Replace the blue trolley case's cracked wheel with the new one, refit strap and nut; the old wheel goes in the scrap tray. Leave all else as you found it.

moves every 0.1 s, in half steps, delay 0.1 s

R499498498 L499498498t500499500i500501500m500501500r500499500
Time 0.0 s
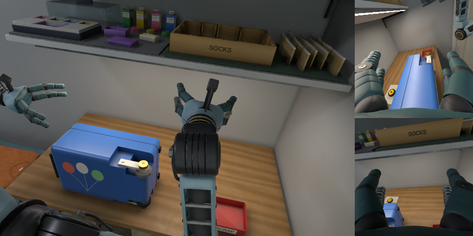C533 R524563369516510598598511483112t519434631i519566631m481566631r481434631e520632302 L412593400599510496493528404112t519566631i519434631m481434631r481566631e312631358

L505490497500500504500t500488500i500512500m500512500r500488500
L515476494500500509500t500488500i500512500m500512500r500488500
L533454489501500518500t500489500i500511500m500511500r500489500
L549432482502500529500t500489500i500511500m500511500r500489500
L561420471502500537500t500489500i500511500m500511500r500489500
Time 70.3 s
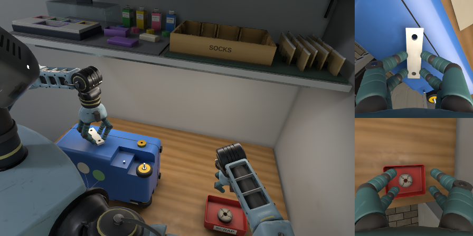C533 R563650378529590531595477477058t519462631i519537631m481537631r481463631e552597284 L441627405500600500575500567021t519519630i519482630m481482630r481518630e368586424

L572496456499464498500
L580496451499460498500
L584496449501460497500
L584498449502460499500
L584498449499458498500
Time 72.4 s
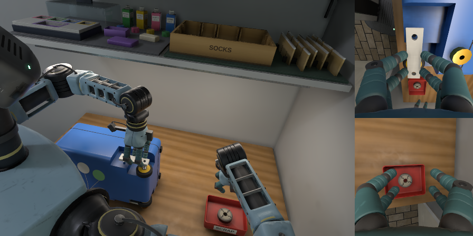C533 R563650378529590531595477477058t519462631i519537631m481537631r481463631e552597284 L479631383500600500520501598021t519519630i519482630m481482630r481518630e412582419

L497522499
L496522500
L496520500
L497514499
hold
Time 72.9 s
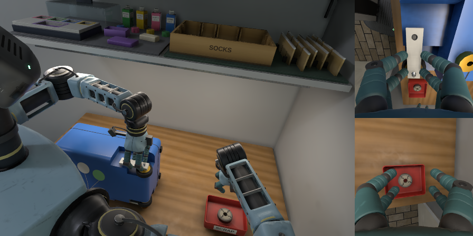C533 R563650378529590531595477477058t519462631i519537631m481537631r481463631e552597284 L479635383500600500520500598021t519519630i519482630m481482630r481518630e412584420

hold
hold
Lt500494499i500512496m500512496r500488496
Lt500498500i500504499m500504499r500496499
Lt500501500i500499500m500499500r500501500
Lt500503500i500497500m500497500r500503500
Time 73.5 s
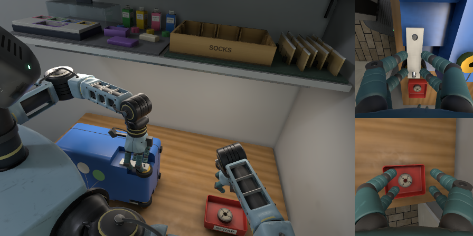C533 R563650378529590531595477477058t519462631i519537631m481537631r481463631e552597284 L479636383500600500520500598022t519520631i519481631m481481630r481520631e412584420

Lt500504500i500496500m500496500r500504500
hold
Li500496500m500497500
Lt500501500m500497500r500502500
L496498500t500501500r500502500
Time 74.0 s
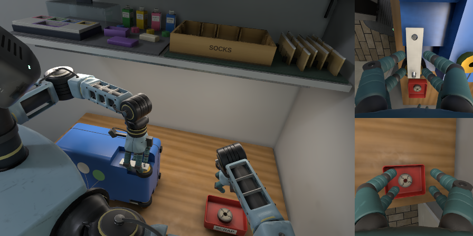C533 R563650378529590531595477477058t519462631i519537631m481537631r481463631e552597284 L479636383500600500520500598031t519524631i519476631m481477631r481524631e412584420

L496484500t500501500
L496468500t500501500i500499500
L497442504
L499426514t500496500i500504500m500504500r500496500
L501430547t500495499i500508498m500507498r500492498
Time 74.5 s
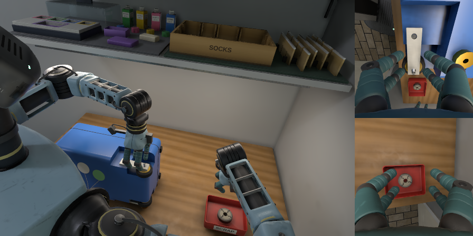C533 R563650378529590531595477477058t519462631i519537631m481537631r481463631e552597284 L479630384500600500520500598034t519525631i519475631m481475631r481525631e412581419

L501450580t500497500i500503500m500503500r500497500
L503474601t500494499i500509498m500510498r500490498
L501490600t500501501i500498501m500498501r500501501
L500506575t500501501i500498501m500498501
L498516547
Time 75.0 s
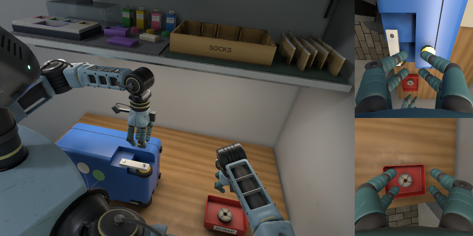C533 R563650378529590531595477477058t519462631i519537631m481537631r481463631e552597284 L480622400500600499520501598022t519520631i519481630m481481630r481518630e407579421

L498516522
hold
L498502501502498499500
hold
L497498499
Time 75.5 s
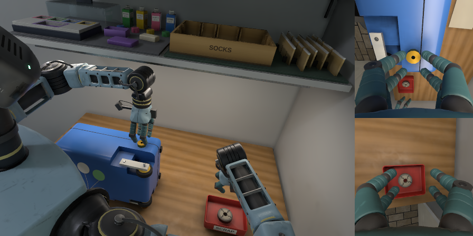C533 R563650378529590531595477477058t519462631i519537631m481537631r481463631e552597284 L480624405500600500520500598026t519521631i519479631m481479631r481521631e406580421

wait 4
L496498500
hold
hold
L496502497500512500500
L495506498500524500500
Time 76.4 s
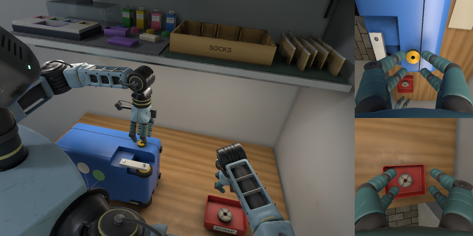C533 R563650378529590531595477477058t519462631i519537631m481537631r481463631e552597284 L480624405500600500521500598026t519521631i519479631m481479631r481521631e406580421

L494514497500534500500
L493520499500536500500
L495526498500526500500
L495528498
L496522497
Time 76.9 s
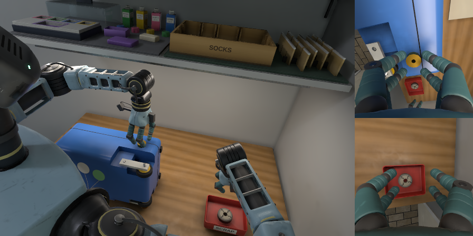C533 R563650378529590531595477477058t519462631i519537631m481537631r481463631e552597284 L480628404500600500540500592026t519521631i519479631m481479631r481521631e406583422

hold
hold
Lt500495500i500504500m500504500r500496500
hold
Lt500495500i500504500m500504500r500496500
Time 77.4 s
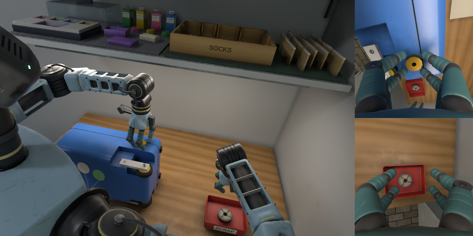C533 R563650378529590531595477477058t519462631i519537631m481537631r481463631e552597284 L480630404500600500540500591020t519517631i519482631m481481631r481518631e405583422

Lt500495500i500504500m500504500r500496500
Li500504500m500504500r500496500
Li500504500m500504500r500496500
Lt500497499i500503499m500503499r500496499
Lt500495498i500506498m500506498r500494498
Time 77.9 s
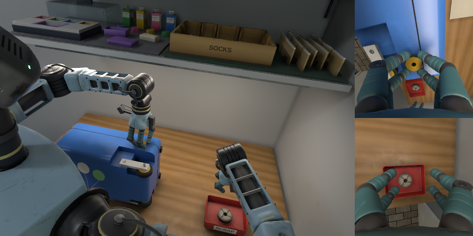C533 R563650378529590531595477477058t519462631i519537631m481537631r481463631e552597284 L480630404500600500540500591009t519512631i519487631m481486631r481513631e405583422

L497498499i500504498m500504498r500496498
L497486499t500497499i500503499m500503499r500497499
L497474495m500503499
L503468476
L507470450
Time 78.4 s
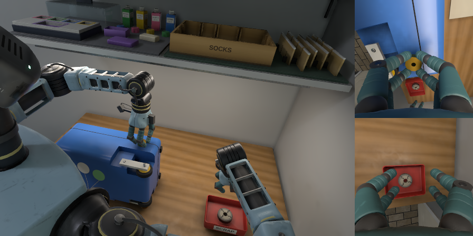C533 R563650378529590531595477477058t519462631i519537631m481537631r481463631e552597284 L480627404500600500540500591006t519510630i519488630m481487630r481512630e406583422

L515478423
L518488405i500504499m500504499r500496499
L517500403m500505499
L514508414
L508518441
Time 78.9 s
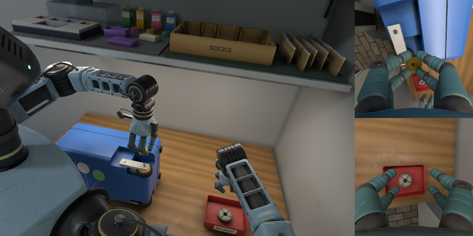C533 R563650378529590531595477477058t519462631i519537631m481537631r481463631e552597284 L484625386500600500540500591006t519510630i519488630m481488630r481512630e415580418

L503522469
L500518488
hold
hold
hold
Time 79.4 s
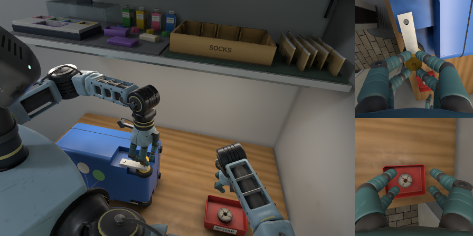C533 R563650378529590531595477477058t519462631i519537631m481537631r481463631e552597284 L485628382500600500540500591006t519510630i519488630m481488631r481512630e417581417

hold
L496504500
L496508500
L496512500
L496512500
L497514499
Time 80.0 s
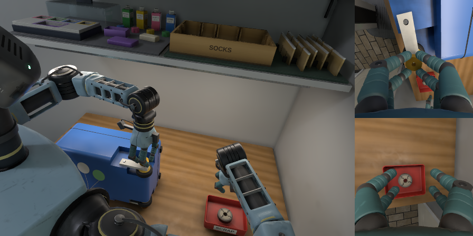C533 R563650378529590531595477477058t519462631i519537631m481537631r481463631e552597284 L485630382500600500540500591006t519510630i519488630m481488631r481512630e417582417

L496512497
L496510497
hold
hold
hold
L496500500500544500500
